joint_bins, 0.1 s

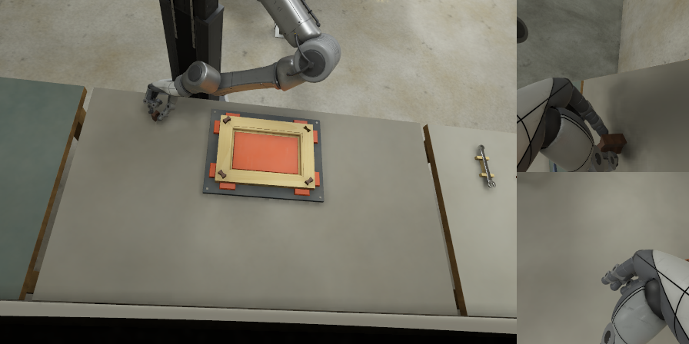R joints 38 23 -35 131 -11 -59 140, 608 -10 558, 44 88 17, 89 -45 2, 104, tips 9 -10 133, 25 112 135, 7 113 135, -11 113 131. L joints 15 69 -81 122 -38 -15 24, 364 192 27, 61 -8 -79, 12 99 0, 11, tips 15 -31 134, 17 -70 136, 7 -47 80, -11 -43 71. Torso joints 884. Base. Camera 772 671 955, -40 -9 -91, -49 86 14

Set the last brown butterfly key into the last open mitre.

128 128 128 128 128 128 128 255 128 128 128 128 128 128 128 128 128 128 128 128 128 128 128 128 128 128 128 13 129 126 128 128 130 128 128 128 128 128 128 128 128 128 128 128
